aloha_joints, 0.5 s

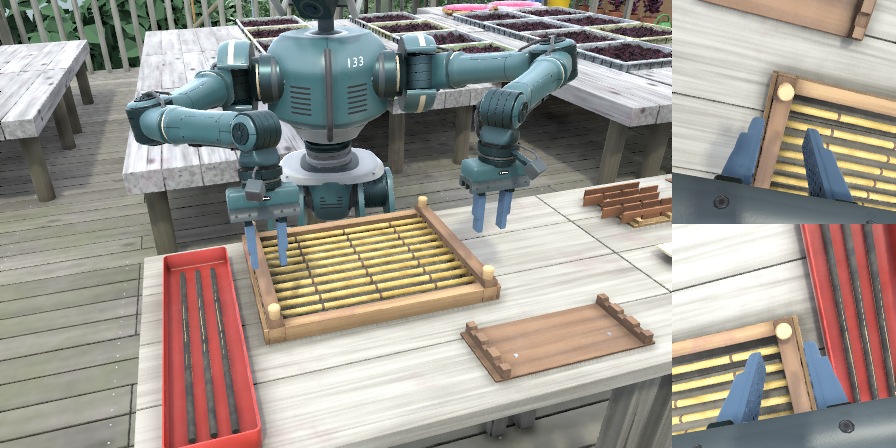R joints 90 24 -82 75 -102 88 37, 594 -116 954, 24 3 -97, 22 -97 3, 36. L joints 108 50 -108 92 -79 85 -127, 504 276 954, 2 0 -100, 23 -97 1, 36. Torso joints 340. Base. Camera 1347 -24 1429, -88 2 -48, 4 100 -2
[1.893, 0.864, -1.881, 1.600, -1.382, 1.486, -2.216, 0.32, 1.563, 0.424, -1.426, 1.309, -1.781, 1.534, 0.643, 0.32, 0.340, 0.000, 0.000, 0.000]

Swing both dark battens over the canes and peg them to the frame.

done
